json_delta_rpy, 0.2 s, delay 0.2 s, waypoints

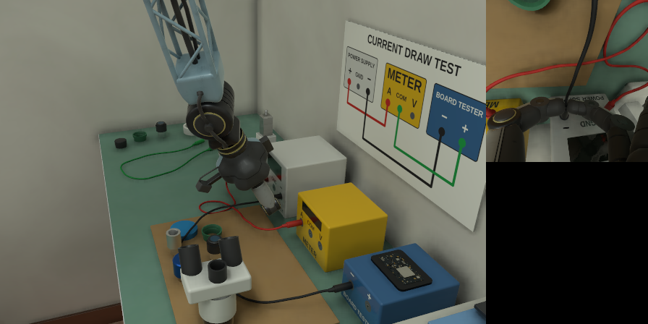R 746 -235 800, 49 -4 -87, 39 90 17, 0, tips 0 -15 157, 30 126 156, 0 9 160, -30 126 155. Camera 102 -793 1321, 64 62 -45, 69 -72 -1

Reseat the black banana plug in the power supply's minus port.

{"arm": {"position": {"x": 0.8, "y": 0.6, "z": 1.9}, "rotation": {"roll": -0.1, "pitch": -0.3, "yaw": 0.4}, "grip": 0.19, "thumb": {"thumb_x": 0.0, "thumb_y": -11.6, "thumb_z": 0.6}, "index": {"index_x": 0.0, "index_y": -0.7, "index_z": 0.0}, "middle": {"middle_x": 0.0, "middle_y": 15.4, "middle_z": -0.2}, "ring": {"ring_x": 0.0, "ring_y": -1.3, "ring_z": 1.3}}}
